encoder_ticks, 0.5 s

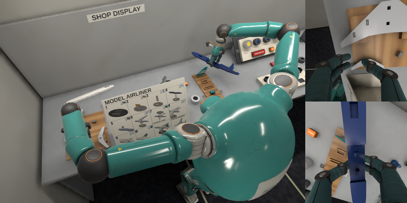R joints 97 79 -83 107 -80 81 -60, 453 -291 123, 1 -1 -100, 31 -95 1, 20, tips 0 -17 143, 12 20 145, -12 19 145. L joints 79 107 -84 93 -74 77 -18, 359 575 100, -5 2 -100, 94 -33 -6, 25, tips 0 22 145, 12 -21 147, -12 -21 147. Torso joints 473. Base. Camera -156 474 930, 54 -28 -80, -49 -87 -3
3150,2948,1100,3264,1142,2974,1364,20,0,-17,143,12,20,145,-12,19,145,2949,3270,1094,3102,1202,2926,1842,25,0,22,145,12,-21,147,-12,-21,147,473,0,0,2048

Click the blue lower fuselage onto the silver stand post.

3185,2884,1109,3255,1159,2982,1183,5,0,13,127,12,-7,134,-12,-8,133,2949,3270,1095,3102,1202,2926,1841,25,0,22,146,12,-21,147,-12,-21,147,473,0,0,2048
